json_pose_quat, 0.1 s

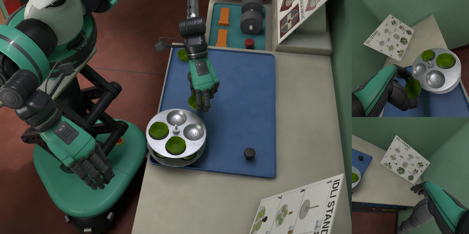R 447 -395 319, 0 0 -100, 99 -10 0, 96, tips 15 -12 123, 21 106 124, 4 106 125, -13 107 122, -28 104 102. L 531 11 138, -1 0 -100, -70 71 1, 51, tips 15 -13 125, 23 -79 126, 6 -79 126, -10 -40 64, -21 -39 58. Base. Camera 827 -714 1073, -28 54 -79, 90 44 -1
{"right": {"position": [0.447, -0.395, 0.319], "rotation": [0.001, -0.742, -0.670, 0.001], "gripper": 0.096, "thumb": [0.015, -0.012, 0.123], "index": [0.021, 0.106, 0.124], "middle": [0.004, 0.106, 0.125], "ring": [-0.013, 0.107, 0.122], "little": [-0.028, 0.104, 0.102]}, "left": {"position": [0.531, 0.011, 0.138], "rotation": [0.006, 0.380, -0.925, -0.001], "gripper": 0.051, "thumb": [0.015, -0.013, 0.125], "index": [0.023, -0.079, 0.126], "middle": [0.006, -0.079, 0.126], "ring": [-0.010, -0.040, 0.064], "little": [-0.021, -0.039, 0.058]}, "base": [0.000, 0.000, 0.000]}

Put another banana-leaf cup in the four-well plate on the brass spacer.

{"right": {"rotation": [0.002, -0.742, -0.670, 0.001]}, "left": {"position": [0.546, -0.034, 0.135], "rotation": [0.004, 0.339, -0.941, 0.002], "gripper": 0.049, "thumb": [0.015, -0.015, 0.125], "middle": [0.006, -0.077, 0.125], "little": [-0.021, -0.039, 0.059]}}
